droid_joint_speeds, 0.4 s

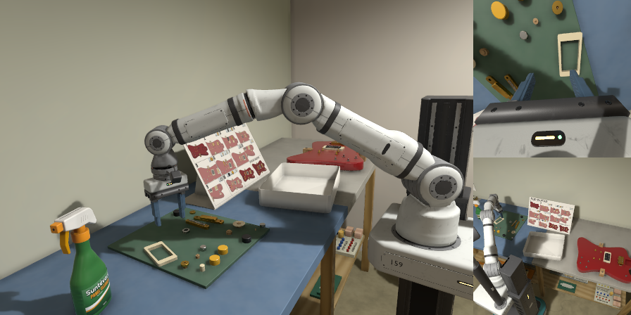R joints 55 52 56 0 72 51, 467 -572 107, 0 0 -100, 96 -27 0, 64. Torso joints 513. Base. Camera 992 109 501, -75 -61 -26, -62 78 -5

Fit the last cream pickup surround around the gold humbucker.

[-0.09, 0.30, -0.31, 0.00, 0.01, 0.09, 0.42, 0.000, 0.000, 0.000, 0.000]
